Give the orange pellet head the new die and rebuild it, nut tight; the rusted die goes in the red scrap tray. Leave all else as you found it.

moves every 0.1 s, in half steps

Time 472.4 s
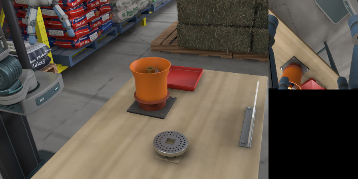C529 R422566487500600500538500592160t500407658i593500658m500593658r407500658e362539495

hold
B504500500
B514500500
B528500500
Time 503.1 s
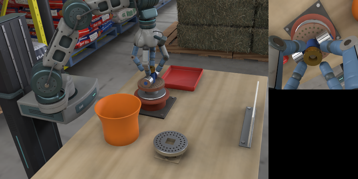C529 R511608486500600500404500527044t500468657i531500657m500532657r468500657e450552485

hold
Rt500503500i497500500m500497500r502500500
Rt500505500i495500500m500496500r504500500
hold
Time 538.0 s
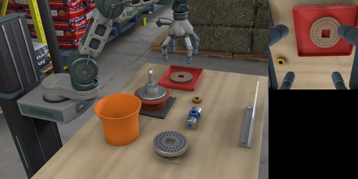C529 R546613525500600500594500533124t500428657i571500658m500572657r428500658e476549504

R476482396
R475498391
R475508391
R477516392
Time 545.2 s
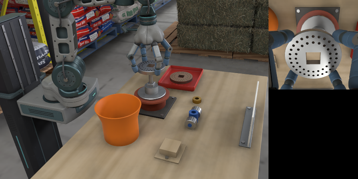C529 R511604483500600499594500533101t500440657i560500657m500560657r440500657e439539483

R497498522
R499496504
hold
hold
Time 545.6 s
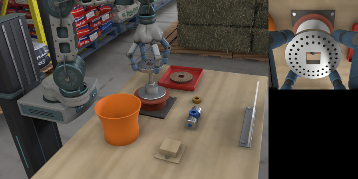C529 R511604486500600500594500533101t500440657i560500657m500560657r440500657e438539483

R500508500
R500528498
R498546500
R500554500
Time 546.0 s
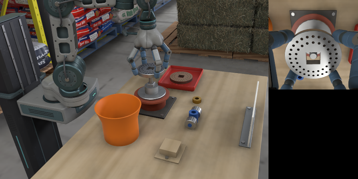C529 R511610485500600500594500534101t500440657i560500657m500560657r440500657e439539483

R498550500
R498542500
R498528500
R500518500
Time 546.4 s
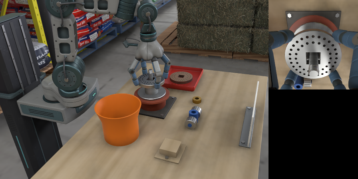C529 R511620485500600500594500533101t500440657i560500657m500560657r440500657e440540483

R500512500
R500512500
R500508502
hold
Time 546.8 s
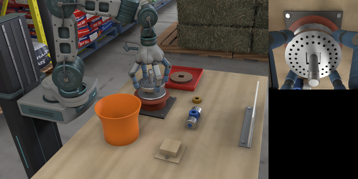C529 R511624485500600500594500533101t500440657i560500657m500560657r440500657e441540483

Rt500532493i450501484m499450484r550501485
Ri450501484m499450484r550501485
Rt500530494i452501485m499452485r547501486
R500502500t500515499i476501497m499476497r524501497
Rt500499500i501500500m500501500r499500500
Rt500498500i502500500m500502500r498500500
Rt500496500i504500500m500504500r496500500
Rt500489500i510500500m500510500r490500500
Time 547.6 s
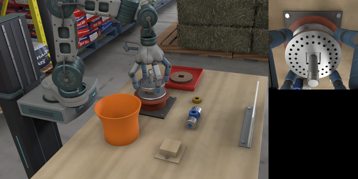C529 R511624486500600500594500534107t500437657i563500657m500563657r437500657e441540483

Ri511500500m500511500r489500500
Rt500494500i507500500m500507500r494500500
Rt500499500i502500500m500502500
R500498500
hold
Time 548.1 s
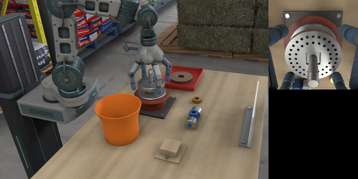C529 R511624486500600500594500533125t500428657i572500658m500572657r428500657e441540483

R500484500
R498464500
R498438500
R500414500
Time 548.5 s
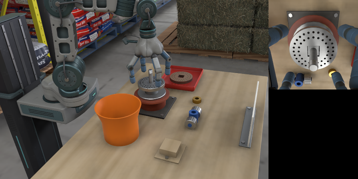C529 R511614486500600500594500534125t500428657i572500658m500572657r428500657e439539483

R505410497
R510426489
R526454473
R549484456
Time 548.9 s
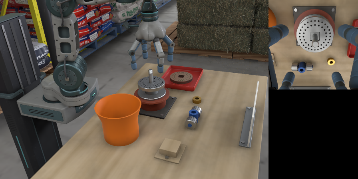C529 R515601482500600500594500534125t500428657i572500658m500572657r428500657e441540484

R567506439
R575518430
R579522424
R579526424e585536468
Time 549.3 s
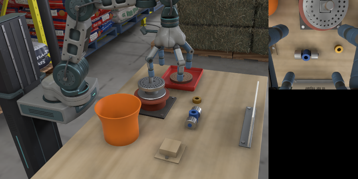C529 R530604467499600500594501534125t500428657i572500658m500572657r428500657e458543480

R577538428
R570554433
R560572446
R546590460
